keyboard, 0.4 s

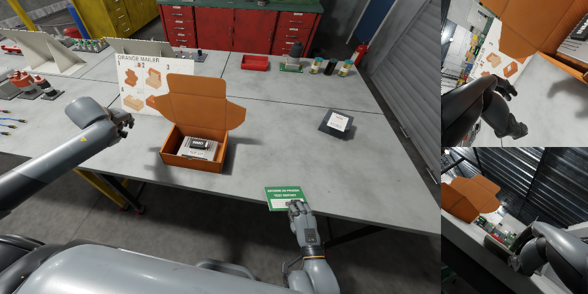R 255 629 217, -3 58 82, -1 -82 58, 4, tips 17 36 122, 24 57 124, 6 57 124, -13 56 120. L -377 480 456, -35 94 7, -19 0 -98, 63, tips 16 -7 124, 27 -86 125, 6 -86 125, -16 -86 121. Base. Camera 654, 0 78 62, 100 0 0

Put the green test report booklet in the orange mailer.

R> a3 r57 w14 k1 q1 j1 x4 index 0 -2 0 middle 0 -1 0
